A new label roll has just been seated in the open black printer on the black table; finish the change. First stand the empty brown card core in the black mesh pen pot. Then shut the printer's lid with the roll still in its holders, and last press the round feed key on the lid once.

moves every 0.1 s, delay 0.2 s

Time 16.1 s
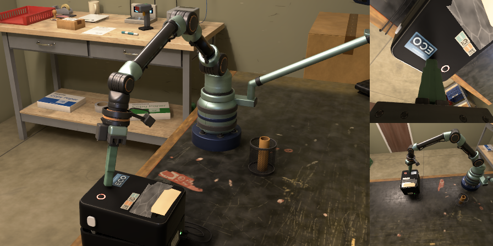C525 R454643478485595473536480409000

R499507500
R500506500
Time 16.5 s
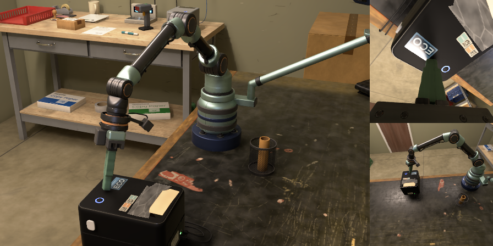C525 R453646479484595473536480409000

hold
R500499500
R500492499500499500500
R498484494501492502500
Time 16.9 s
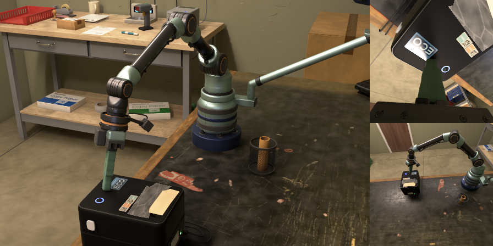C525 R453646479484595473536480409000

R497478488503482505500
R496485481504471508500
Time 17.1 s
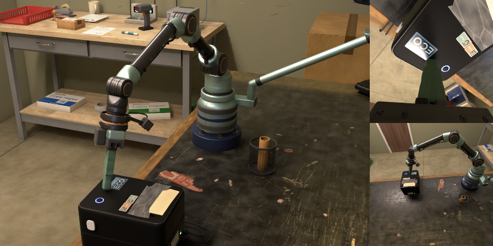C525 R453645479485595474536481409000

R494495476505464510500
R494506477505464510500
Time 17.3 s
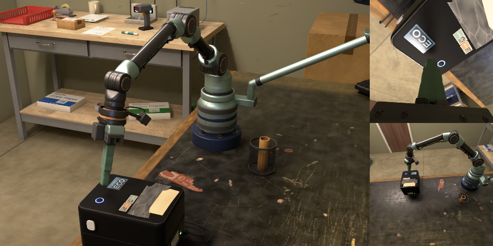C525 R452640476485595474547484413000

R495513481505469508500
R497515488503481505500
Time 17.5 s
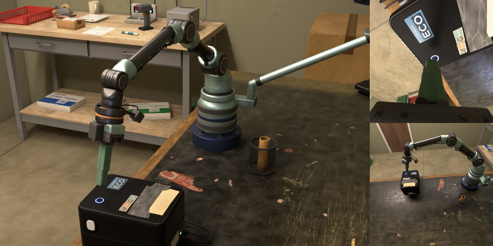C525 R451639471485595473569491428000

R499514495
R500512499
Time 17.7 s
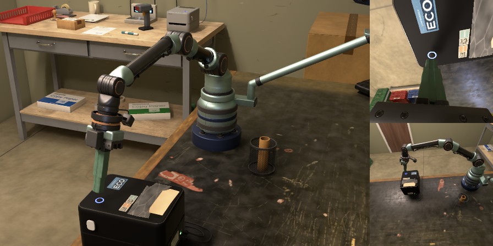C525 R450641467485595474584498446000

R500510500
R500506500
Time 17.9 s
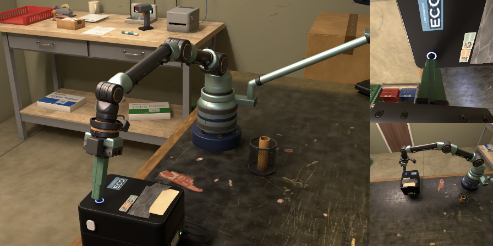C525 R450644466485595474588500452000

R500504500
R500496500
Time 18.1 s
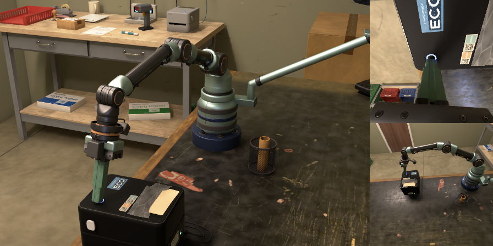C525 R450646466485595473587500452000

R500489500
R499489500
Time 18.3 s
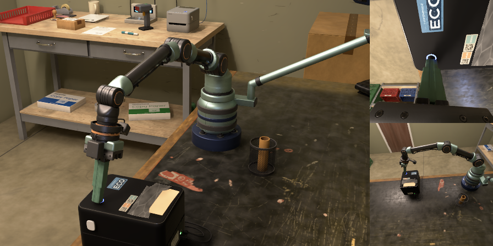C525 R450646466485595473587500452000

hold
hold
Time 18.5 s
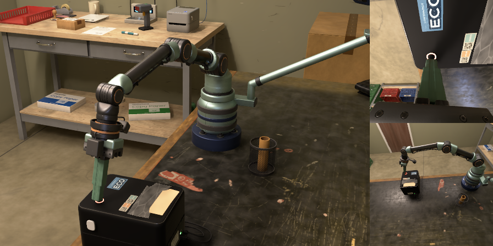C525 R450644466485595474587500451000

hold
R500492500500500500540
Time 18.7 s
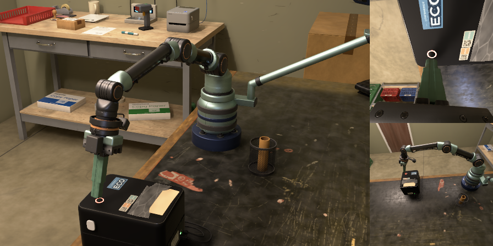C525 R449642466485595473587500451000

R501484501500500500540
R504473506500500500540
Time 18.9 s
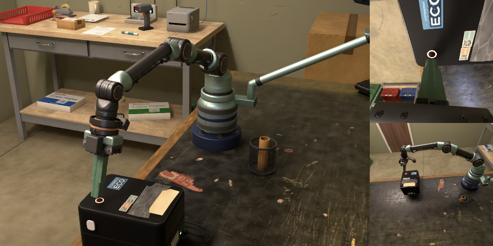C525 R449642466485595473587500451000

R507467513500500500540
R511469519500500500533
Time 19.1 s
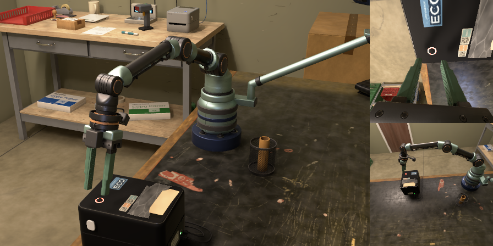C525 R450638466485595473587500451047

R513478523
R511486520
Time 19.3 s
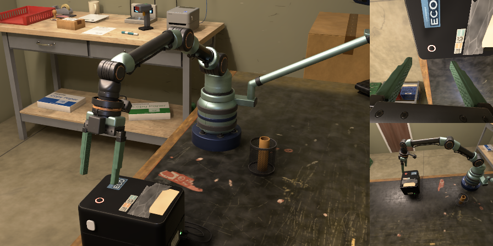C525 R452631470485595473587500451080

R507492513
R503496506
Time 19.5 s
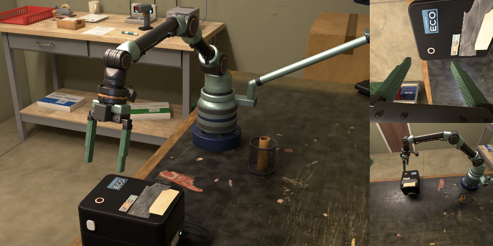C525 R454626475485595473587500451080

hold
hold
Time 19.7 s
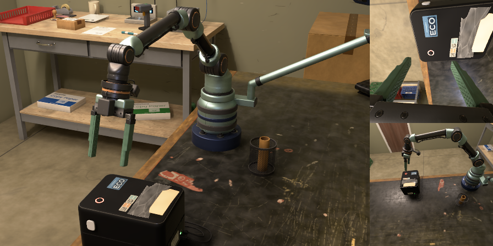C525 R456625477485595473587500451080

hold
hold
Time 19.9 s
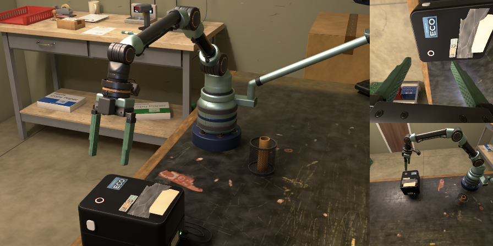C525 R456625477485595473587500451080

hold
hold
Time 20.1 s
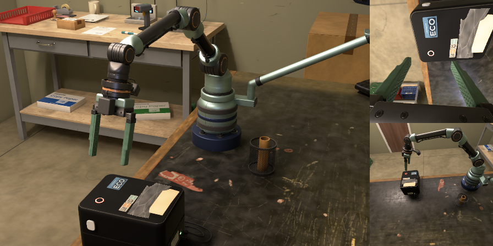C525 R456625477485595473587500451080

hold
hold
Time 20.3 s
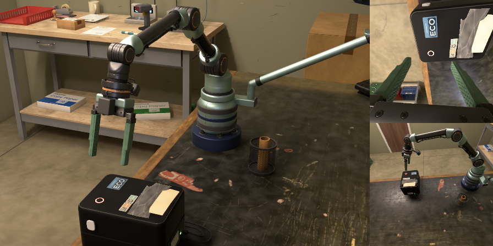C525 R456625477485595473587500451080

hold
hold
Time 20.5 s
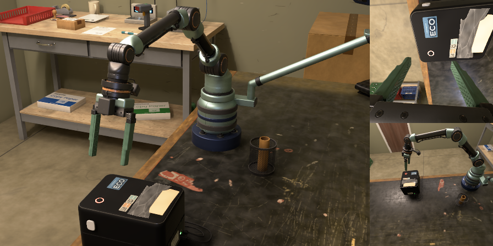C525 R456625477485595473587500451080

done
